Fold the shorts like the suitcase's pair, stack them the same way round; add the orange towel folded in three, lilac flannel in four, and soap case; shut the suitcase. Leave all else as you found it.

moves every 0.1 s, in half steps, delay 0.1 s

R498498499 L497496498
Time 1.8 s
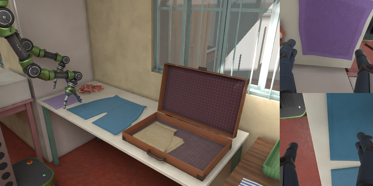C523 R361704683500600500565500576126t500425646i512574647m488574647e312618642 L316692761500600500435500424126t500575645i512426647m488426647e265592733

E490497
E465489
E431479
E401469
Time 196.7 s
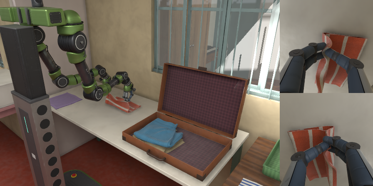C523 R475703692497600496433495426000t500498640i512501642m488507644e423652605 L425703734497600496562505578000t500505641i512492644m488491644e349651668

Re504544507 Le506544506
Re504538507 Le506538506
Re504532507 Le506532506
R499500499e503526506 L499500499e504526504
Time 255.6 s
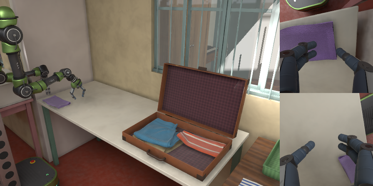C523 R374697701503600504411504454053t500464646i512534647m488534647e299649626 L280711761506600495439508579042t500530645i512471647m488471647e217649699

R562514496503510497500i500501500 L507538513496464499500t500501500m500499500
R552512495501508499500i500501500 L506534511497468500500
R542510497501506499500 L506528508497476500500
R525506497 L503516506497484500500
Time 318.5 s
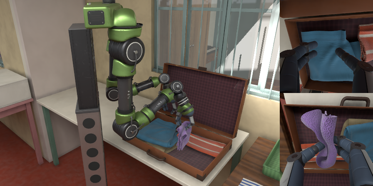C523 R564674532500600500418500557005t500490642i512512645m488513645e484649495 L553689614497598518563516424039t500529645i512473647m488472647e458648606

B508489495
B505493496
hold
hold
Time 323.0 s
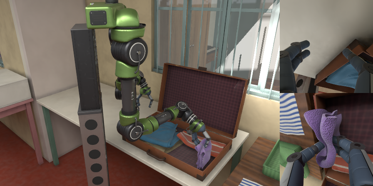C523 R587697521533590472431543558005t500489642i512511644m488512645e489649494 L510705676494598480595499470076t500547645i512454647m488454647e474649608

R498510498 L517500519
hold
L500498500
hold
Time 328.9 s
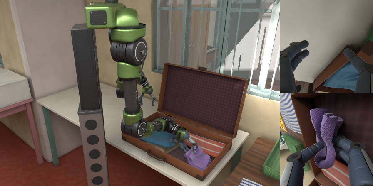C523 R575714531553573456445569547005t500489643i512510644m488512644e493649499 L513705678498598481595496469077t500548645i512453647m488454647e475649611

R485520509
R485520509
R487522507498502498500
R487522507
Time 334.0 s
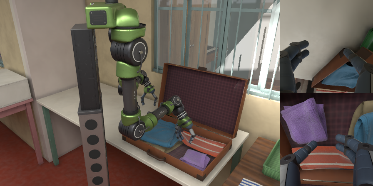C523 R570699547507600499423506563040t500471646i512528646m488528647e493649497 L518707683496596473596496471077t500548645i512453647m488454647e479647622

R562452500514496501500 L523506520490496501500
R564456496512496501500t500499500i500501500 L523506518490496501500
R567458493512496499500 L523508516490498501500
R567460491512496497500t500499500i500501500m500501500 L523508516490498501500
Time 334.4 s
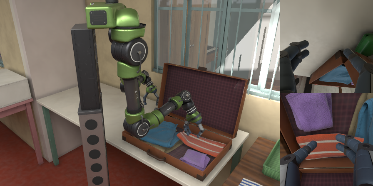C523 R582691547506600507421500561042t500470646i512529646m488529647e498648501 L522709687495594466596495473077t500548645i512453647m488454647e482645630

R567460487512494495500i500501500 L525506514492498501500
R567462483510494495500t500499500i500501500m500501500 L525506512492496501500
R566464479511494493500 L527508510492496501500
R566464477509496493500t500499500i500501500m500501500 L530508508492498499500
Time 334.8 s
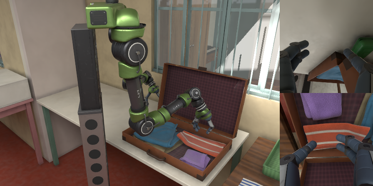C523 R594684546507599514419498558043t500469646i512530646m488530647e504647503 L527710689495591460597495475077t500548645i512453647m488454647e485642637

R564464472509496491500 L530506504494498500500
R564464470509496491500t500499500i500501500m500501500 L528506500494498500500
R561464464507494490500 L526506498494496500500
R559462462507494490500t500499500i500501500m500501500 L524504496494498500500
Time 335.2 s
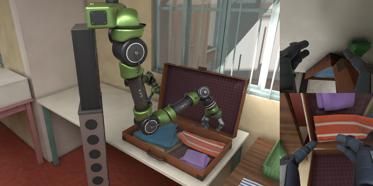C523 R608677540512597521417499555045t500468646i512531646m488531647e510646504 L533712690495589455597494477077t500548645i512453647m488454647e488640642

R557462462505496488500i500501500m500501500 L523502494496498500500
R557462460505496488500t500499500i500501500m500501500 L521502491496500500500
R553460458503496488500i500501500m500501500 L519502489
R551460455503496488500t500499500i500501500m500501500 L519502487498500500500
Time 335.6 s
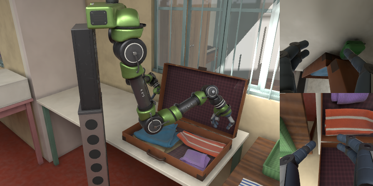C523 R617671534517596524415502553047t500468646i512531646m488531647e515645504 L537713689496588453597493478077t500548645i512453647m488454647e490638644

R549458453503496486500 L519502485498500500500
R548458451503498486500t500499500i500501500m500501500 L519502485498500500500
R546454451501498486500 L519500485498500500500
R541454453501498488500 L519500483498500500500
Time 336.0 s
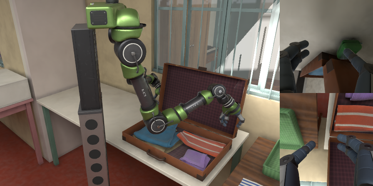C523 R627664526524594526415508551048t500467646i512532646m488532647e520644502 L540714687495587451597493478077t500548645i512453647m488454647e492638644

R533462458501498490500 L517500485
R524470468501498492500 L513498487498500500500
R513482481
hold
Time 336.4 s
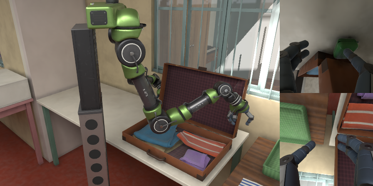C523 R633657520529592526414513550049t500467646i512532646m488532647e523643501 L544714685495587450597493478077t500548645i512453647m488454647e493638643

hold
hold
L502500494
L509500491
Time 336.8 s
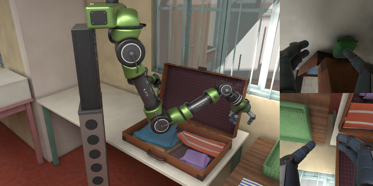C523 R633657519529592526415513550049t500467646i512532646m488532647e523643501 L544714685495587450597493478077t500548645i512453647m488454647e493638643

L515498485
L521498481
L524498478
L524498478
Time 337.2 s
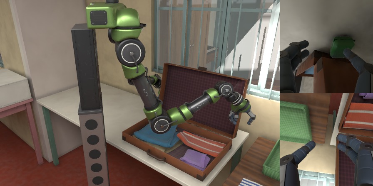C523 R633657519529592526415513550049t500467646i512532646m488532647e523643501 L547714682495587450597493478077t500548645i512453647m488454647e494639642

L524498478
R498498496500500498500 L524498478500500500500
L526500478
L526502478
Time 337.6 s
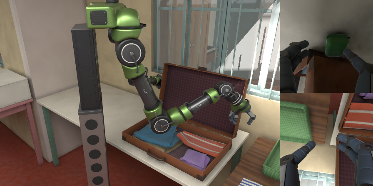C523 R633657519530592526415514550049t500467646i512532646m488532647e523643501 L553714678495587450597493478077t500548645i512453647m488454647e495639640

L524506478
L521508479
L515510483
L511508487
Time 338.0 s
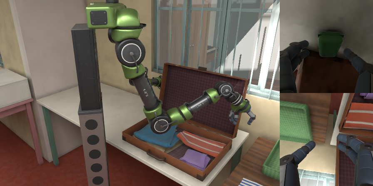C523 R633657519530592526415514550049t500467646i512532646m488532647e523643501 L556716675495586450597493478077t500548645i512453647m488454647e497639639

L507504492
hold
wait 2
L498500498
L498502498
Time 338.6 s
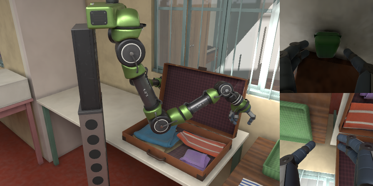C523 R633657519530592526415514550049t500467646i512532646m488532647e523643501 L557716674495586450597493478077t500548645i512453647m488454647e497639639

L498506496
L498508496
L498510494
L500512496
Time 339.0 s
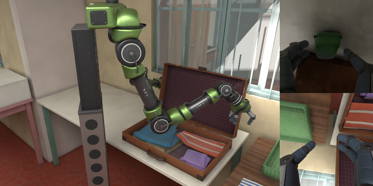C523 R633657519530592526415514550049t500467646i512532646m488532647e523643501 L557718674495586450597493478077t500548645i512453647m488454647e497639639

L500512496
L498512496
L498510494
L498512494
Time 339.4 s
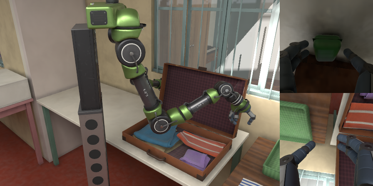C523 R633657519530592526415514550049t500467646i512532646m488532647e523643501 L557721673495586450597493478077t500548645i512453647m488454647e498638640

L498510496500500500500
L498508496
L498506496
hold
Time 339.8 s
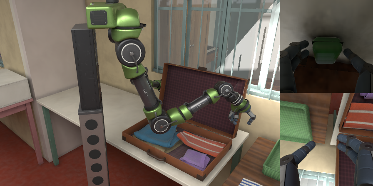C523 R633657519530592526415514550049t500467646i512532646m488532647e523643501 L557723673495586450597493478077t500548645i512453647m488454647e498638640

hold
hold
Lt500495500i500504500m500504500
hold
Lt500499500i500500499m500501500
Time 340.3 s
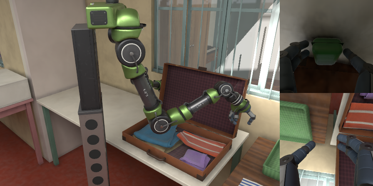C523 R633657519530592526415514550049t500467646i512532646m488532647e523643501 L557723672495586450597493478071t500544645i512456647m488457647e499638641

Lt500495500i500504500m500504500
Lt500495500i500505500m500505500
hold
Li500502500m500501500
Lt500492499i500505499m500505499
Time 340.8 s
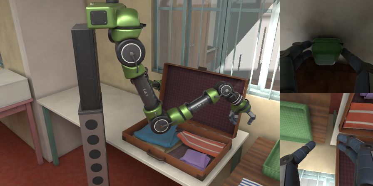C523 R633657519530592526415514550049t500467646i512532646m488532647e523643501 L557723672495586450597493478062t500540645i512460647m488461647e499638641

Lt500489498i500508499m500508499
Lt500484497i500513498m500512498
hold
Lt500485497i500514498m500513498
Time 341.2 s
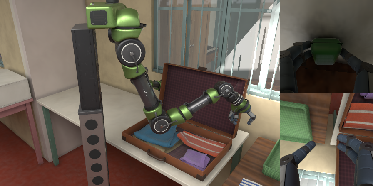C523 R633657519530592526415514550049t500467646i512532646m488532647e523643501 L557723672495586450597493478057t500536645i512462646m488463646e499638641

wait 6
L496492504
L491486509
L483486517
L474490522
L468492528
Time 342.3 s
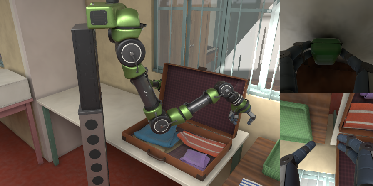C523 R633657519530592526415514550049t500467646i512532646m488532647e523643501 L555721675495586450597493478057t500536645i512462646m488463646e498638641

L466494528
L466494528
L466496528
L464496528
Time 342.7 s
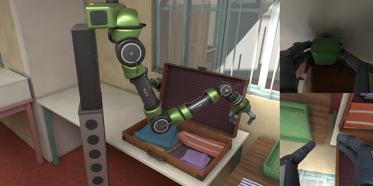C523 R633657519530592526415514550049t500467646i512532646m488532647e523643501 L549721681495586450597493478057t500536645i512462646m488463646e496637644

L464496528
L464496526
L464496526
L464498526
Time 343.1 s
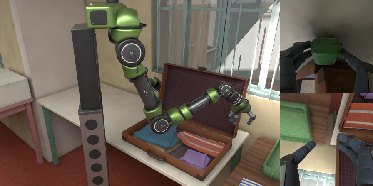C523 R633657519530592526415514550049t500467646i512532646m488532647e523643501 L544721685495586450597493478057t500536645i512462646m488463646e494636648

L464496528
L464496526
L464494526
L462492521
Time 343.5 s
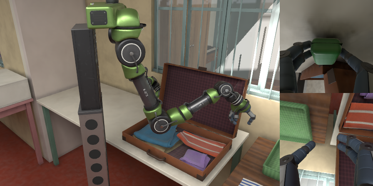C523 R633657519530592526415514550049t500467646i512532646m488532647e523643501 L537721690495586450597493478057t500536645i512462646m488463646e493634652

L461488519
L467488514
L473490508
L484492503
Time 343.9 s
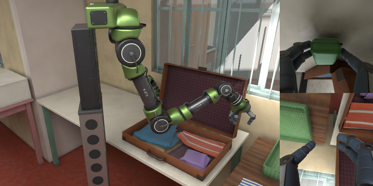C523 R633657519530592526415514550049t500467646i512532646m488532647e523643501 L531719694495586450597493478057t500536645i512462646m488463646e490634653

R498500498
L498496498
hold
hold
L485494507504500498500
